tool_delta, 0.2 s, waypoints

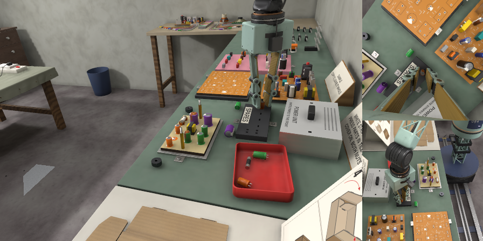R 231 369 778, 0 100 0, 97 0 23, 25. Camera 417, -4 48 88, 100 9 0

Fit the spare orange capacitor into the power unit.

R500500499500500500483
